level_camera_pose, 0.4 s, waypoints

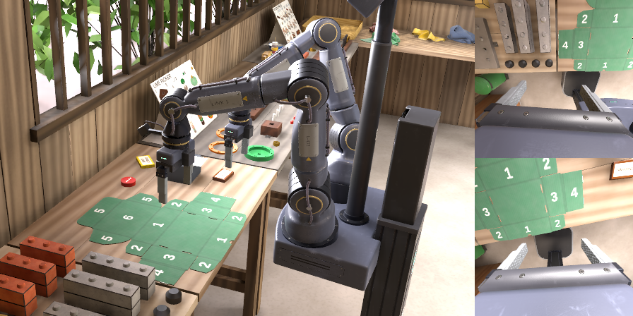R 42 793 1711, 0 100 0, 42 0 91, 110. L -116 704 1313, 0 100 0, 42 0 91, 110. Base. Camera 1030, 2 42 91, 100 -6 0
R511698678500600500542500591110 L471676578500600500542500591110 B500500500

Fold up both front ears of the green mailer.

R512705681500600500540500592070 L473686582500600500541500591070
